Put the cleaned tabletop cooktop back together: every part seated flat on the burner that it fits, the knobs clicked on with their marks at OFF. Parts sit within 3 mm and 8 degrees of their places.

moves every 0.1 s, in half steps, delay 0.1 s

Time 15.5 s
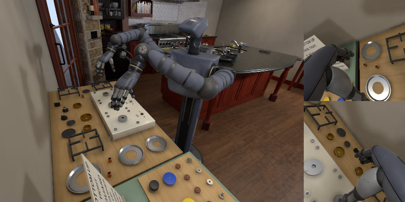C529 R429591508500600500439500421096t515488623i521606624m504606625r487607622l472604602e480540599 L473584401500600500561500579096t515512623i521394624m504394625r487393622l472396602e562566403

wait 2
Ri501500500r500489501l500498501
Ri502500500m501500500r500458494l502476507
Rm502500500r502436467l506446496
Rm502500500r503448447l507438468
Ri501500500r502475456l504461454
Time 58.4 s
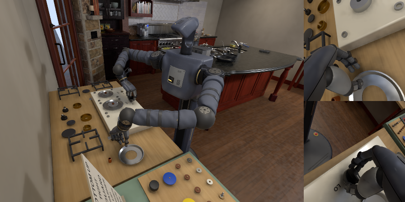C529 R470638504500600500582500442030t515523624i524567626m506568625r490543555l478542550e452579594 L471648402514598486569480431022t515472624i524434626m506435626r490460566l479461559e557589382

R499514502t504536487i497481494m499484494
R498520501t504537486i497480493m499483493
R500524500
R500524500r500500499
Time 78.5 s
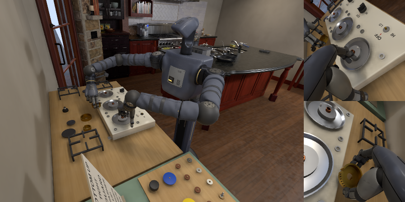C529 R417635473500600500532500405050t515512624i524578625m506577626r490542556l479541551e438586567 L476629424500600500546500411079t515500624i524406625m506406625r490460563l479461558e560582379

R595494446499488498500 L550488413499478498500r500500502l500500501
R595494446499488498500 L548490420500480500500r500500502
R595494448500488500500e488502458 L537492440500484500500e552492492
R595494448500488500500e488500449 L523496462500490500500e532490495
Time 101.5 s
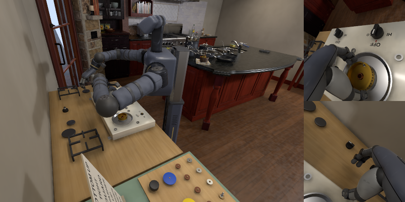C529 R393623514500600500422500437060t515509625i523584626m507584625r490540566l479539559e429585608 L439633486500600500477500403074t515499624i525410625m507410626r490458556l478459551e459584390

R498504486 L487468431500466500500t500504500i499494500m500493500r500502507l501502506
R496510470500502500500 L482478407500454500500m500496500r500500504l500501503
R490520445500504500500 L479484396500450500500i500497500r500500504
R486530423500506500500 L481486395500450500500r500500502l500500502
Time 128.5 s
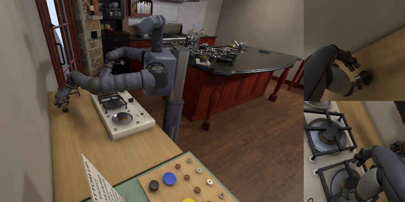C529 R424625525501600505467505406062t515508625i524586625m506585625r490540566l479539559e440582622 L356645483500600500576500565026t515473624i523432626m506433625r490460566l478461560e431586441

R494500612504504499500
R503500613
R509500612504502499500
R513500613
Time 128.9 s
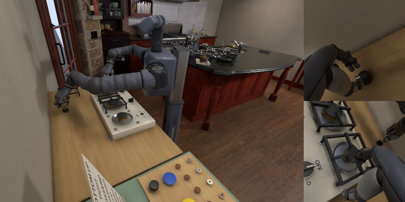C529 R422625549502600506466506406062t515508625i524586625m506585625r490540566l479539559e462579638 L356645483500600500576500565026t515473624i523432626m506433625r490460566l478461560e431586441

R513500613502502499500
R515502612502504499500
R515502612503504497500
R515502612e587484506
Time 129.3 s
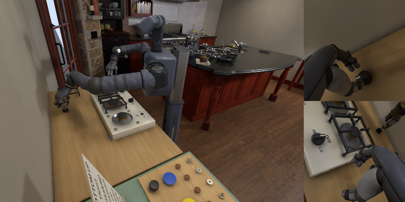C529 R426625577503600507463508407062t515508625i524586625m506585625r490540566l479539559e492573646 L356645483500600500576500565026t515473624i523432626m506433625r490460566l478461560e431586441

R513500611504502499500e577490501
R513500613
R515502612504502499500
R515502612
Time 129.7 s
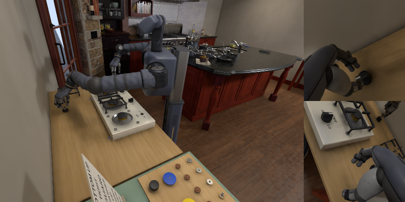C529 R429625601503600509462509408062t515508625i524586625m506585625r490540566l479539559e507570646 L356645483500600500576500565026t515473624i523432626m506433625r490460566l478461560e431586441

R515500612501502498500
R515502612503504497500
R513502613504504499500e520504496
R513500613
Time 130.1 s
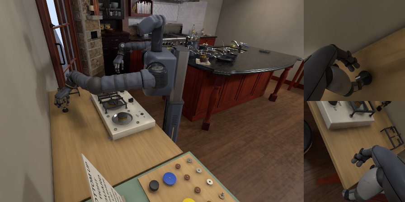C529 R431626622505599510460511409062t515508625i524586625m506585625r490540566l479539559e513569645 L356645483500600500576500565026t515473624i523432626m506433625r490460566l478461560e431586441

R515500610502502499500
R515502612504504499500
R515502612
R513500613504502499500
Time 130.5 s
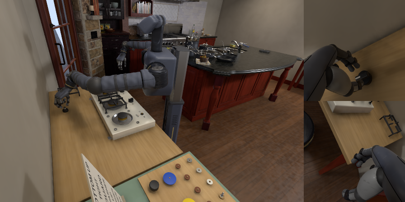C529 R434626646505599511458512410062t515508625i524586625m506585625r490540566l479539559e514570645 L356645483500600500576500565026t515473624i523432626m506433625r490460566l478461560e431586441

R513500611503502497500
R512500609503502497500
R513502602504502499500
R510502578504502499500
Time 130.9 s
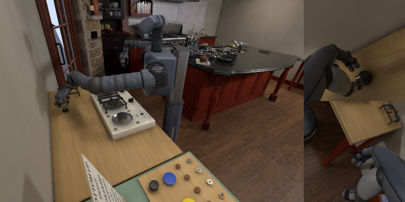C529 R437626672506599512457513411062t515508625i524586625m506585625r490540566l479539559e506571646 L356645483500600500576500565026t515473624i523432626m506433625r490460566l478461560e431586441

R506500550
R503498524
hold
hold
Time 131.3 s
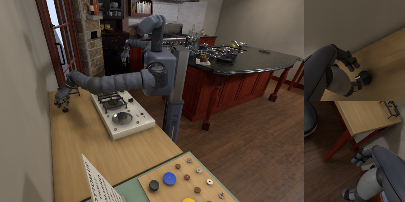C529 R438626679506599513456514411062t515508625i524586625m506585625r490540566l479539559e502571647 L356645483500600500576500565026t515473624i523432626m506433625r490460566l478461560e431586441

hold
L500510500502508499500
L502522499502514499500t500496500i500506500m500504500
L501528498500512500500t500495500i500507500m500505500
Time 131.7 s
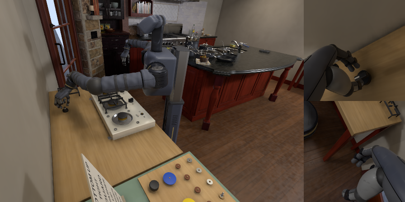C529 R438626679506599513456515411062t515508625i524586625m506585625r490540566l479539559e502571647 L356647483500600500578500562026t515473624i523433626m506433625r490460566l478461560e431587440

L502528499500506500500t500495500i500507499m500505500
Lt500496500i500507499m500505500
L501504502t500496500i500506500m500505500
L500500500t500495500m500505500
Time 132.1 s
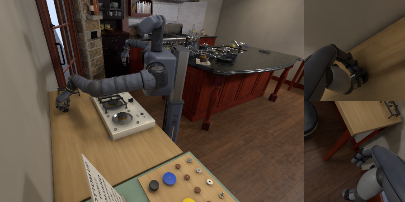C529 R438626679506599513456515411062t515508625i524586625m506585625r490540566l479539559e502571647 L357651483500600500581500559011t515467625i524442626m506440626r490460566l478461560e432589439

Lt500497500i500502500m500505500
Lt500496499i500503499m500502499
Lt501490497i499506498m500504498r500500498l501500498
Lt501483494i498509497m499506496r500500497
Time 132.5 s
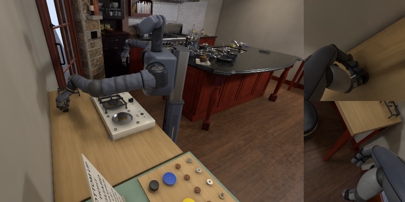C529 R438626679506599513456515411062t515508625i524586625m506585625r490540566l479539559e502571647 L357651483500600500581500559009t515467625i524444626m506442626r490460565l478461560e432589439

R500500500 Lt501482493i498509496m499508496l501500497
Lt502481493i498510496m499509496r500500497l501500497
L499502498r500500497
Lt502482494l501500498
Lr500500497l500500498
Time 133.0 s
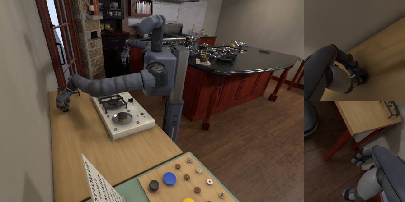C529 R438626679506599513456515411062t515508625i524586625m506585625r490540566l479539559e502571647 L357651483500600500581500559007t515465624i524444625m506443625r490460561l479461556e432589439

L500502500
Lr500499497l500500498
L502494501500502500500
L504478501500504500500r500499498l500499498
L521462507500516500500e500472471
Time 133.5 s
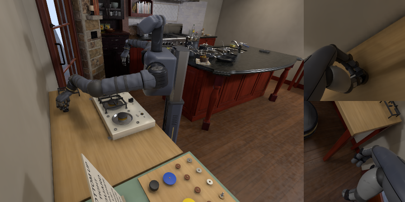C529 R438626679506599513456515411062t515508625i524586625m506585625r490540566l479539559e502571647 L357650483500600500581500558007t515466624i524444625m506443625r490459558l479461553e432589439

L548456513500536500500
L570456520500550500500m500508497r500499499l500499499
L577458522500556500500
L580460525499558498500
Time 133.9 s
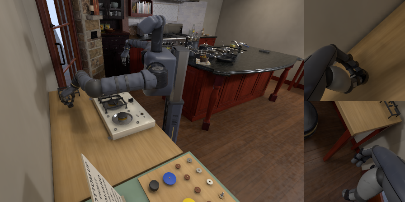C529 R438626679506599513456515411062t515508625i524586625m506585625r490540566l479539559e502572647 L370640487499600500596501529007t515465624i524444625m506443626r490458556l478459551e435583424

L580460527501558498500r499499499l500499499e524474437
L580460525501558498500e523472443
L580460525500560500500e523474450
L580464525500560500500
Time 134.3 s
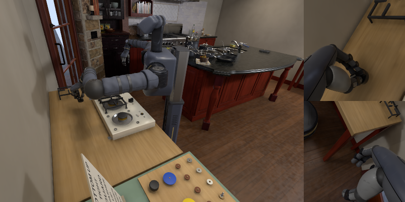C529 R438626679506599513456515411062t515508625i524586625m506585625r490540566l479539559e501572647 L384633492500600500600500492007t515465624i524444625m506443626r490457556l478458551e439579415

L580464525501558498500
L580468525501558498500
L580472525502558499500
L580478525500558500500e515488479
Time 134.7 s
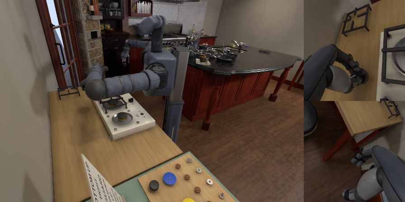C529 R438626679506599513456515411062t515508625i524586625m506585625r490540566l479539559e502572647 L401626497500600500587500451007t515465624i524444625m506443626r489457556l478458550e443575407

L578484526499558498500e510488485
Re502500499 L578488526501560498500e508490491
L578492526502558499500e506494492
L579496523500558500500
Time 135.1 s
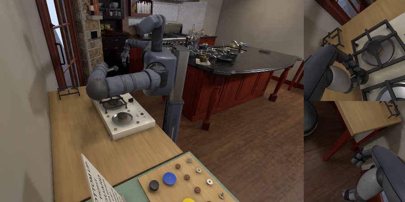C529 R438626679506599513456515411062t515508625i524586625m506585625r490540566l479539559e502571647 L418623503500600500558500419007t515465624i524444625m506443626r489457556l478458550e446573404

L579498523499558498500
L580502525499558498500
L578502526502558499500
L578504526502558499500
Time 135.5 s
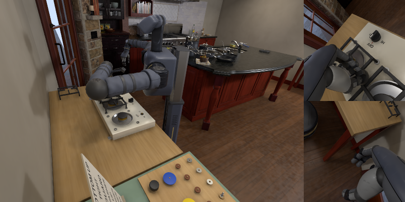C529 R438626679506599513456515411062t515508625i524586625m506585625r490540566l479539559e502572647 L435623508500600500520500402007t515465624i524444625m506443626r489457556l478458550e445573404

L580506525499558498500
L579504523499558498500
L577504524500558500500e475508544
L566504521500550500500
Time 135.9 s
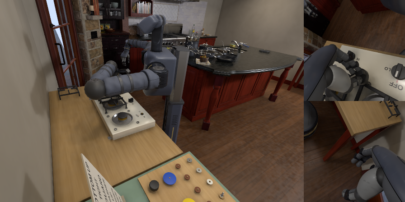C529 R438626679506599513456515411062t515508625i524586625m506585625r490540566l479539559e502572647 L454624514500600500472500404007t515465624i524444625m506443626r489457556l478458550e440576413

L548502515500536500500
L527500509502520499500
L513502502
hold
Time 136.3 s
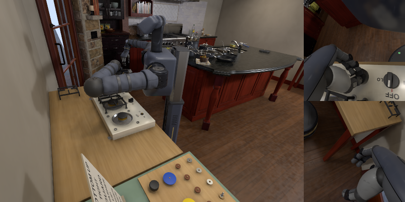C529 R438626679506599513456515411062t515508625i524586625m506585625r490540566l479539559e502572647 L461624517500600500455500411007t515465624i524444625m506443626r489457556l478458550e437578418

L499500498499500498500
hold
hold
B500500502
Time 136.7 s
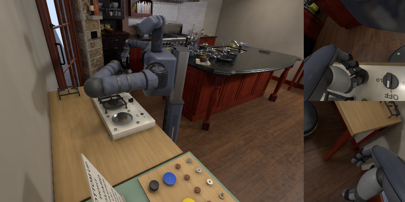C529 R438626679506599513456515411062t515508625i524586625m506585625r490540566l479539559e502572647 L461624517501600500455500411007t515465624i524444625m506443626r489457556l478458550e437578418

Lt503482494m499509496 B499500508
B499500519
B499500530
R497500497 B498500539
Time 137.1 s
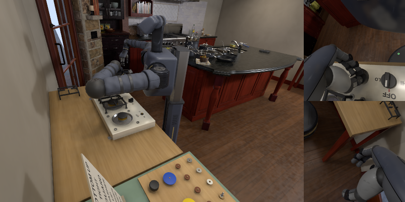C529 R430626675506599513460515409062t515508625i524586625m506585625r490540566l479539559e495572645 L461624514501600500460500409007t516466624i524444626m506443625r489457556l478458550e442578414

B497500547
R499498498 B496500555
R499498498 B496500563
B496500569
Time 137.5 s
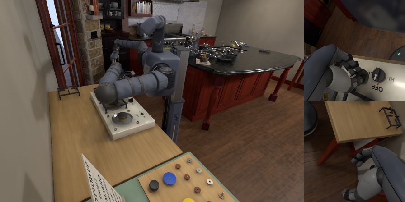C529 R411626662504599514473515405062t515508625i524586625m506585625r490540566l479539559e482572642 L462624506501600500472500404007t516466624i524444626m506443625r489457556l478458550e454578406

B496500574
B495500578
L501500498 B495500581
R502498499 B494500584
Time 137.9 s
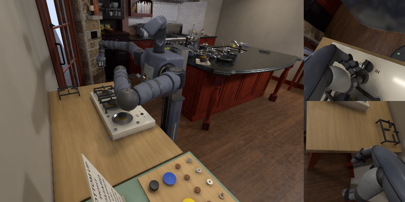C529 R378626630500599515497515401062t515508625i524586625m506585625r490540566l479539559e450572627 L467624491501600500496500400007t516466624i524444626m506443625r489457556l478458550e487578392

B494500585
R499500498 B494500584
B495500583
R500500500 B495500579
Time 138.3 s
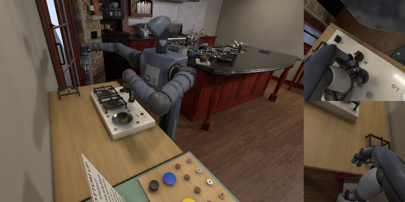C529 R358626596497599515518515403062t515508625i524586625m506585625r490540566l479539559e431572612 L474624480500600500518500402007t516466624i524444626m506443625r489457556l478458550e511578387

B495500575
B495500569
B496500563
R501500502 B496500555
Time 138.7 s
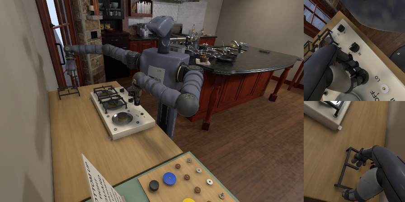C529 R345626560494599514538515409062t515508625i524586625m506585625r490540566l479539559e413572589 L483624471500600501538500408007t516466624i524444626m506443625r489457556l478458550e540578388

R501500502 B497500546
R501500504 B497500538
L499498502 B498500528
B498500518
